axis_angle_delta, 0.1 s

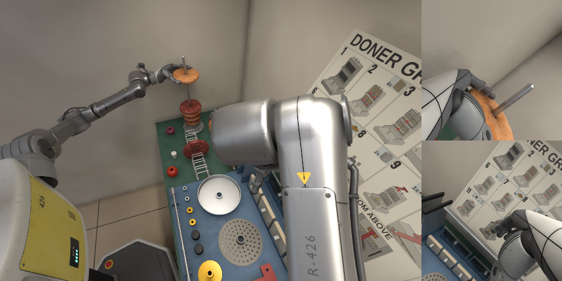R 620 -169 511, 0 0 -100, 100 0 0, 104, tips 9 -10 133, 25 112 135, 7 113 135, -11 113 131. L 685 547 374, 70 -71 -6, -71 -70 0, 104, tips 8 16 129, 24 -94 138, 7 -119 134, -11 -103 132. Base. Camera 400 -318 899, 28 60 -75, 88 -46 -4

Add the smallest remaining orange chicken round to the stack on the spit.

right position: 0.0 0.0 0.0; rotation: 0.41 0.91 -0.04 0.1; thumb: 0.0 0.0 0.0; middle: 0.0 0.0 0.0; ring: 0.0 0.0 0.0
left position: -0.1 -0.1 -5.4; rotation: 0.43 0.90 0.01 1.0; gripper: 9.1; thumb: -0.6 -1.0 0.1; index: 0.0 0.0 0.0; middle: 0.0 2.3 0.2; ring: 0.0 0.0 0.0
base: 0.0 0.0 0.0
